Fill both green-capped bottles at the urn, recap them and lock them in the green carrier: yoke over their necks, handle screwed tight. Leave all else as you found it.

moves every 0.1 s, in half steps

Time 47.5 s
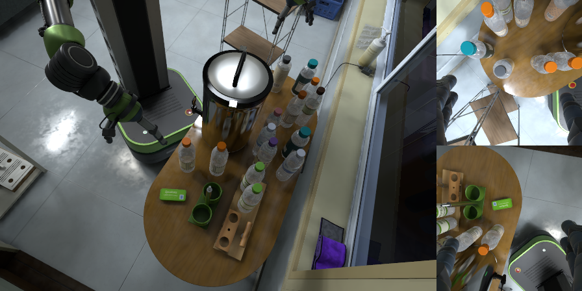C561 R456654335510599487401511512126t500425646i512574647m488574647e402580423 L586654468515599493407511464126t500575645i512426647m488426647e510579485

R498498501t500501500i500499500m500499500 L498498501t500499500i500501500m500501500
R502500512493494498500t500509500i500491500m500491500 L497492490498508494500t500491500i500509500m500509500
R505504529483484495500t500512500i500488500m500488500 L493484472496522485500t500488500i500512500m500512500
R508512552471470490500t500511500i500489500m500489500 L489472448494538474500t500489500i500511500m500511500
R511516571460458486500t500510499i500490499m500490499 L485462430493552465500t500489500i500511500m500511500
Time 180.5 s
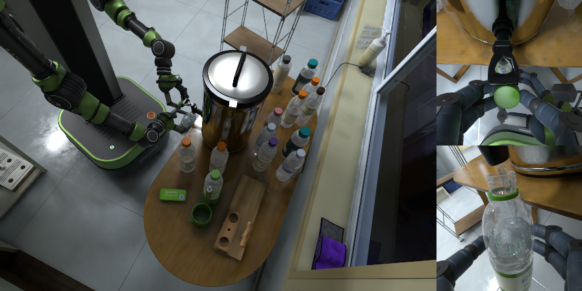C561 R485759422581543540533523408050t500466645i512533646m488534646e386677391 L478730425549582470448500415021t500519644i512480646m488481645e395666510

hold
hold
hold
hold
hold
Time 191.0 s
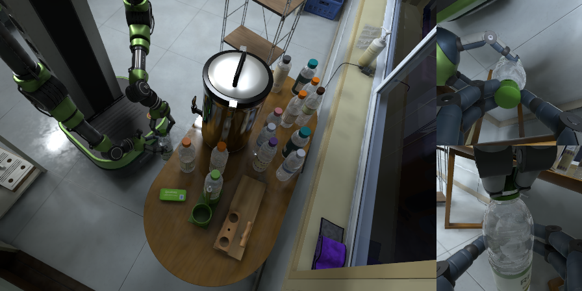C561 R457773395598519510516464408050t500466645i512533646m488533647e368680391 L458754402507593465595504530021t500519644i512481646m488482645e431678497

L500498500511626450500
L498500501507598461500
L500500503504556476500
hold
Lt500475488i500522491
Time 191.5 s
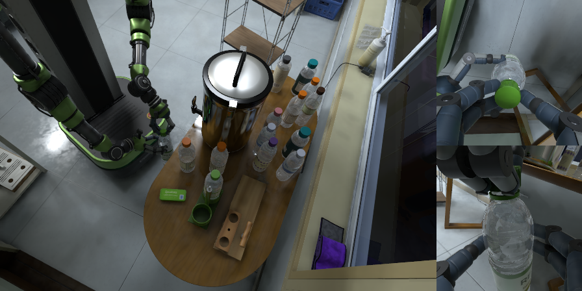C561 R457773395598519510516463408050t500466645i512533646m488533647e368680391 L458754401508593465596483478021t500519644i512481646m488482645e431676506

L500498503499502498500
hold
hold
Lt500477490i500520493m500517494
Lt500489496i500509497m500508497
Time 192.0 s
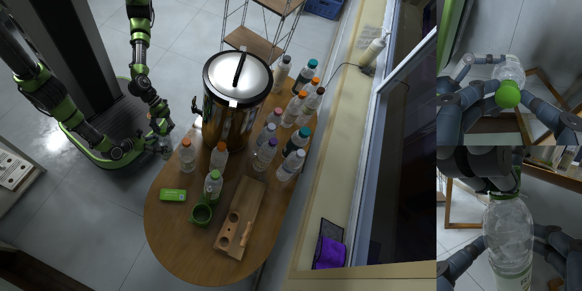C561 R457773395598519510516463408050t500466645i512533646m488533647e368680391 L458754402508593465596483477021t500519644i512481646m488482645e431676506

Lt500501500i500499500m500499500
Lt500502500i500498500m500498500
Lt500502500i500497500m500497500
Lt500501500
Li500499500m500499500
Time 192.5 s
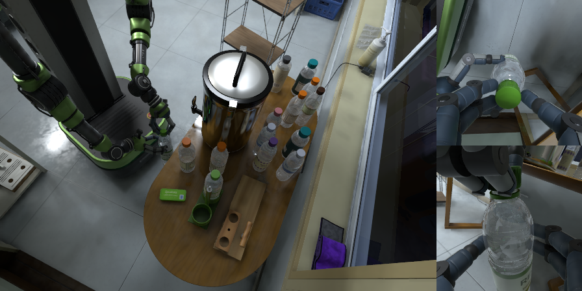C561 R457773395598520510516464408050t500466645i512533646m488533647e368680391 L458754402508593465596483477028t500523645i512477646m488478646e431676506

L497500500500490503500t500505500i500496500m500494500
L497500500497474510500t500507500i500496500
L499500498495446519500m500495501
L500498500492416532500t500502501
L498498501491394540500i500499501
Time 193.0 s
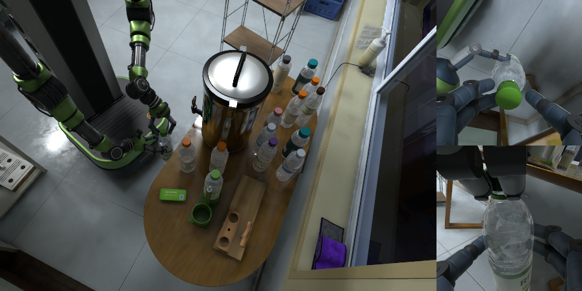C561 R457773395598520510516464408050t500466645i512533646m488533647e368680391 L458754402508593464599496512039t500529645i512474646m488473647e431677503

L498498501489384544500
L498500504491382543500i500499500
L500500503492382545500
L498500501492382545500
L497498500491382546500
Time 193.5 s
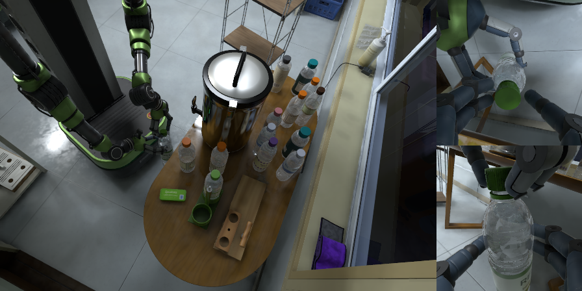C561 R457773395598520510516464408050t500466645i512533646m488533647e368680391 L458755402509593465551527582038t500528646i512473646m488473647e431679491

L497500502491382546500
L497498502491382546500
L498498501489382544500
L498498501489382544500
L498500501489382544500
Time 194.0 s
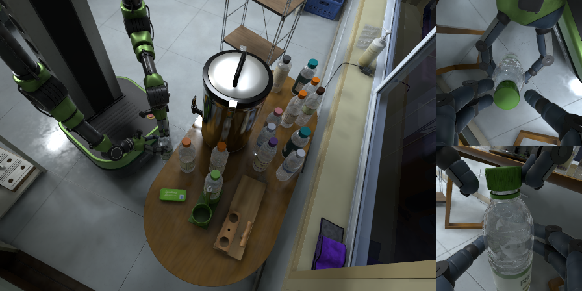C561 R457773395598520510516464408050t500466645i512533646m488533647e368680391 L458755402509593465460536584039t500528646i512473646m488473647e430680486

L497498500489382544500
L497498500489382544500
L497498500489382544500
L499498498488382546500
L499498498488382546500
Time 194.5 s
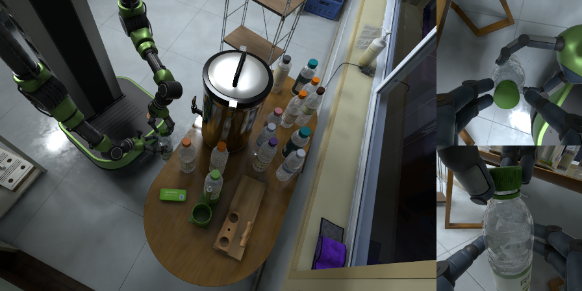C561 R457773395598520510516464408050t500466645i512533646m488533647e368680391 L457754402509593466402515516039t500528646i512473646m488473647e427679489

L500498500488382546500
L500498500488382543500
L498498501488382543500
L498500501488382543500
L500500500488382543500
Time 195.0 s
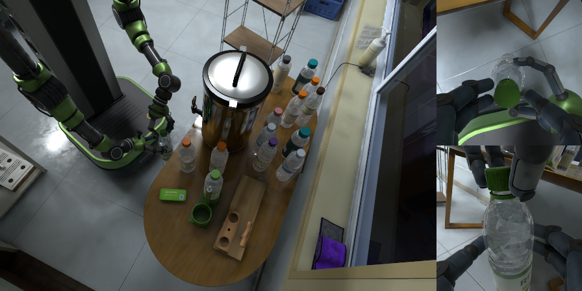C561 R457773395598520510516464408050t500466645i512533646m488533647e368680391 L457754401508594466427482434039t500528646i512473646m488473647e420677498

L500498500488382543500
L500498500487390538500
L498498501489402534500
L500500503491414527500
L500498500492440519500
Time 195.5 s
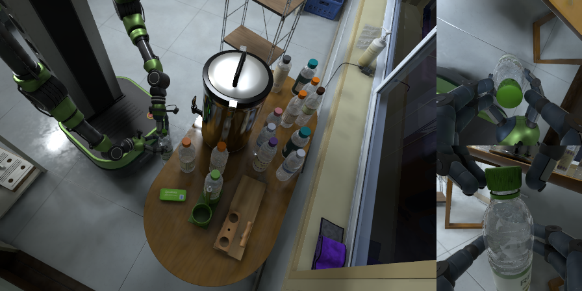C561 R457773395598520510516464408050t500466645i512533646m488533647e368680391 L458755402508594466498466406039t500528646i512473646m488473647e418674507

L499498498495468509500
hold
Lt500497499i500502500m500503500
Lt500488499i500510500m500511500
Lt500489500i500511500m500511500
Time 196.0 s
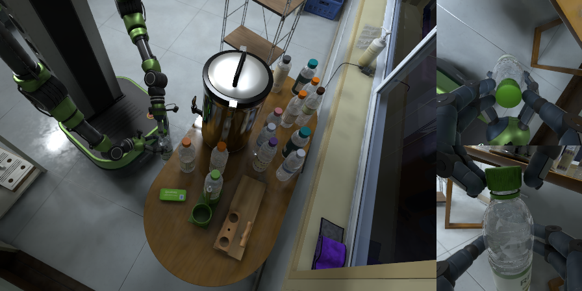C561 R457773395598520510516464408050t500466645i512533646m488533647e368680391 L458754401508593465507465407028t500522645i512477646m488478647e419674509

Lt500498500i500501500m500502500
L500498500500500500500t500492497i500506498m500505498
Lt500481491i500514495m500512495
L500498500500502500500t500474487i500521492m500520492
L500500503504522492500t500477489i500519493m500517493
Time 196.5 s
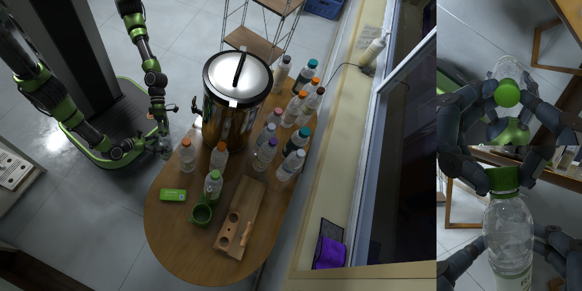C561 R457773395598519510516463408050t500466645i512533646m488533647e368680391 L458754401508593465506465407021t500518644i512479646m488482646e419674509

L498500501505548481500t500482493i500517494m500514495
L498498501506572472500i500518494
L497498500507594467500t500479491i500520493m500516494
L497498500507608461500t500477489i500522492m500518493
L498498501509618457500t500475488i500523491
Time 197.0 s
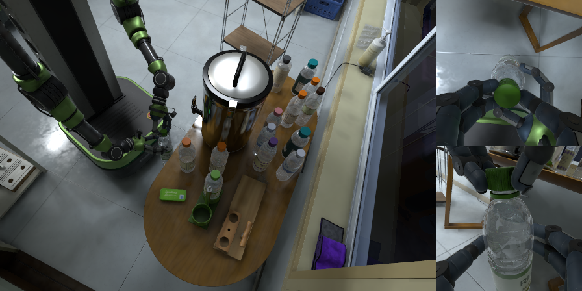C561 R457773395598519510516464408050t500466645i512533646m488533646e368680391 L457755401509593465453473416021t500519644i512479646m488483646e417676503

L498498501511622456500
L500498503513622456500t500476489
L500498503513622456500
L500498503513622456500
L500498503513622456500
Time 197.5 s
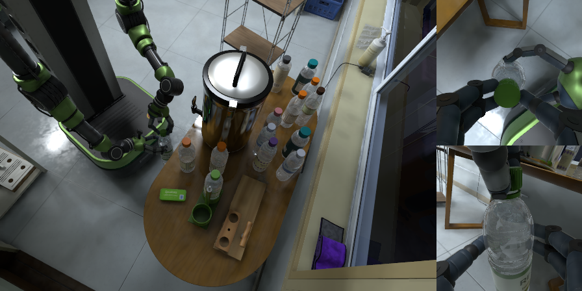C561 R457773395598519510516464408050t500466645i512533646m488533646e368680391 L457755402509593464400508495020t500518644i512479646m488483646e423679493

L501498502513622456500
L500498500512622454500
L500498500512622454500
L500498500512622454500
L503498500514622453500
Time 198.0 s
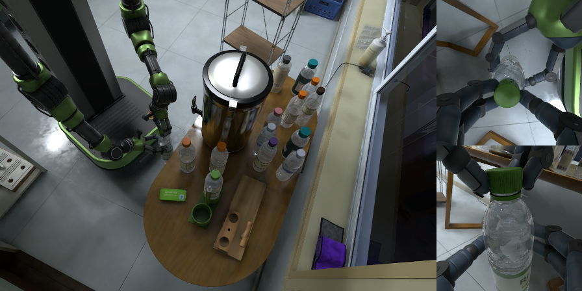C561 R457773395598519510516464408050t500466645i512533646m488533646e368680391 L457755402508593464442533574020t500518644i512479646m488483646e429680487

L503498500514622453500
L502498499513622452500
L500498500511622453500
L500498500511622453500
L500498500511622453500
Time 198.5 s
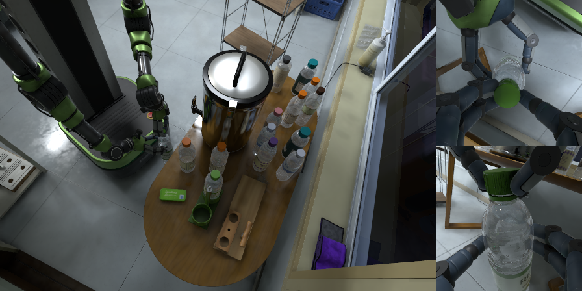C561 R457773395598519510516464408050t500466645i512533646m488533646e368680391 L458755402507593465534531589020t500518644i512479646m488483646e431680488

L502498499511622453500
L502496499509618454500
L500498500507600461500
L498498501506576469500
Rm500489498 L498498501504558476500
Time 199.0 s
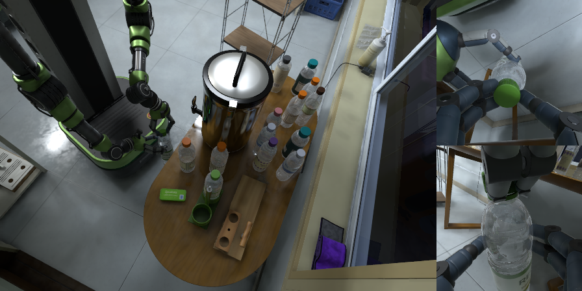C561 R457773395598519509516463408050t500465646i512532646m488532646e368680391 L458755402508594466590508542020t500518644i512478646m488484645e431679496

L498498501502548480500i500524490
L498498501502536486500
hold
hold
hold
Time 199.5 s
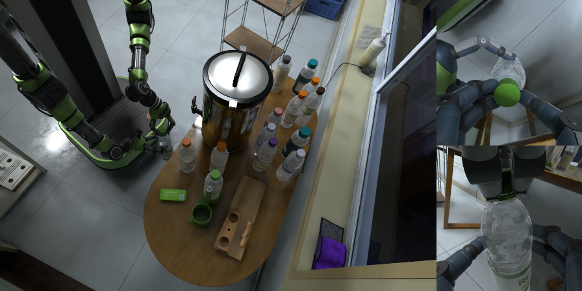C561 R457773395598519509515463408050t500464646i512532646m488532646e368680391 L458755401508594465597501525020t500518644i512478646m488484645e431678499

R495482504510498503500 L497480500507502499500
R492462509519498505500 L494460499517502502500
R488442514529498508500 L492438496528502506500
R488432517535498508500 L491426495533502507500
R487426518537498508500 L492422493536502510500
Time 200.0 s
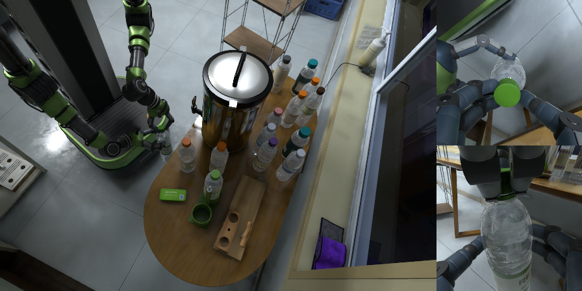C561 R456764397597521512516479404050t500464646i512532646m488532646e358680396 L457745401505598481597500526020t500518644i512478646m488484645e432679494

R487424518537498508500 L492422493536502510500
R488430517533498509500 L493430495532504508500
R490442513528498506500t500515497i500492499m500493499 L495440497528504506500
R493462511518498503500t500505499i500497500m500498500 L496462498
Rt500499500i500501500m500501500 L497480500510502503500
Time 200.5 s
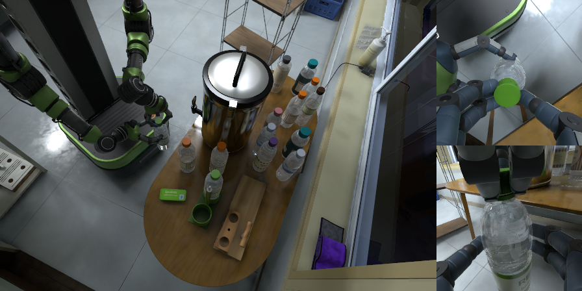C561 R454752400596523516517499401051t500464646i512532646m488532646e348679401 L456733401499600500597501525020t500518644i512478646m488484645e432680482

Rt500498500i500502500m500502500
Rt500497500i500503500m500503500
Rt500497500i500503500m500504500
Rt500494499i500508500m500508500
Lt500477490i500525489
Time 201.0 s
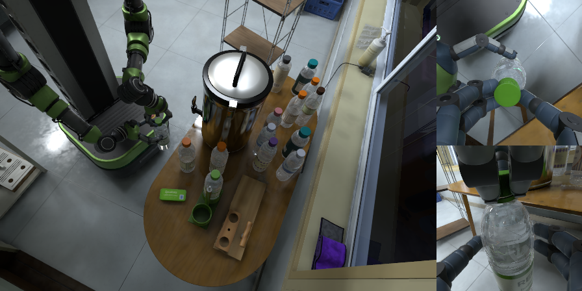C561 R453751401596523517518501402064t500457646i512539646m488539646e348679401 L456733401499600502597501524020t500518644i512478646m488484645e433680481

Rt500498500
Ri500502500
R494498499t500497500i500504500m500505500 Lt500479491i500523490m500514494
R475498494i500504501 Lt500478491i500524490m500515494
R451502490 Lt500477489i500525489m500516493
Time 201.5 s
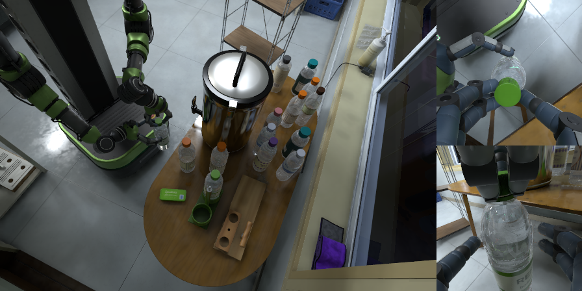C561 R451751400596523517518501402074t500454645i512545647m488545646e347679402 L456733401499600502597501524020t500518644i512479646m488484645e433680481

R428512483493500498500i500502500
R418528478486500496500i500501500
R436548474475500494500
R463566476467500493500 Lt500479491i500523490m500514494
R486576476460500491500 Lt500478490i500524489m500515494
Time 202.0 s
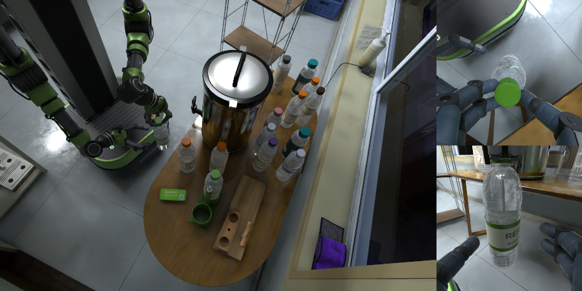C561 R439760395597522514518485403076t500453645i512546647m488546646e348678408 L456733401499600501597501524020t500518644i512479646m488484645e433680481

R493578478460500491500 Lt500479491i500523490m500514494
R495566481465500492500 Lt500478490i500524489m500515494
R494552487473500496500 Lt500477490i500525489m500516494
R497530493483500498500
R498514497
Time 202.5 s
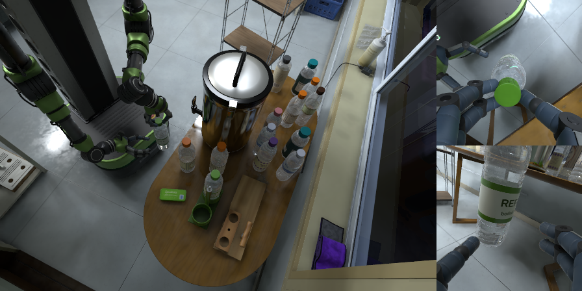C561 R438772392598519510516464408076t500453645i512546647m488546646e356680400 L456733400499600501597501524020t500518644i512479646m488484646e433680481

hold
hold
hold
B502498497
B509491489
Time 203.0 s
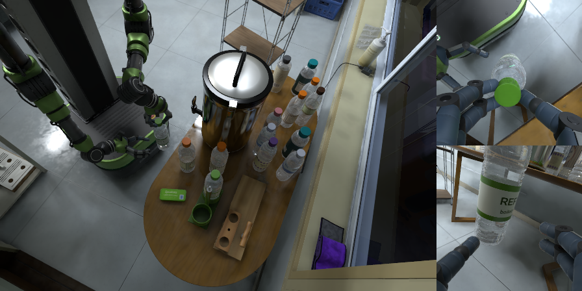C561 R437772391598520509516464408076t500453645i512546647m488546646e356680400 L456733400499600501597501524020t500518644i512479646m488484646e433680481

L500496500 B518482476
L500494497 B527472464
B535464453
B541457446
B544454441
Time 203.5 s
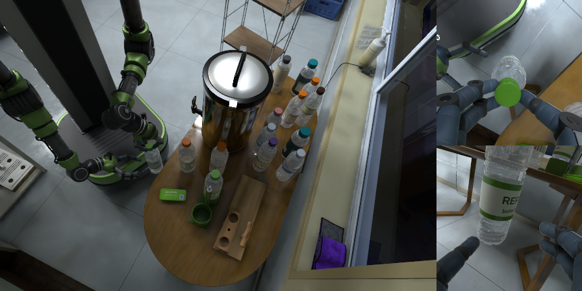C561 R430772363598520496504464407076t500453645i512546647m488546646e351680383 L450732370499600501599501511020t500518644i512479646m488484646e437680453

B545452439
B544454439
B541457444
B536463451
B529470461
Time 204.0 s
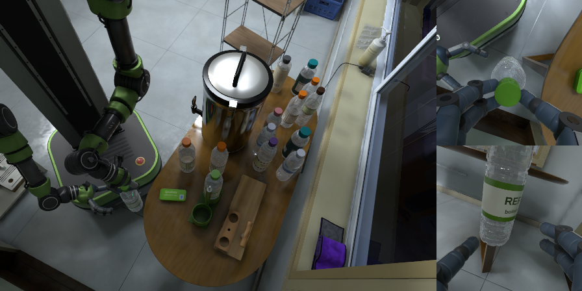C561 R410772321595520475483464408076t500453645i512546647m488546646e338680359 L431733323500600502599501489020t500519644i512479646m488484646e438680410

B520479472
B511489485
hold
hold
hold
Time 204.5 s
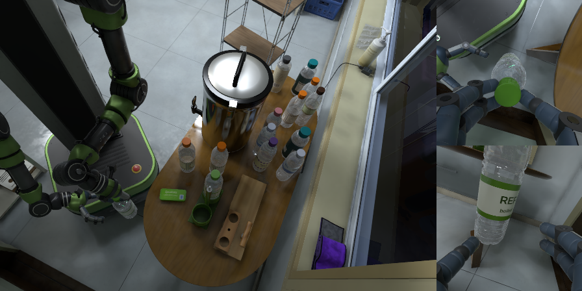C561 R406772315594520471480464409076t500453645i512546647m488546646e334680354 L427732316500600502599501485020t500519644i512479646m488484646e436680400

L499496498
hold
hold
hold
L500492500
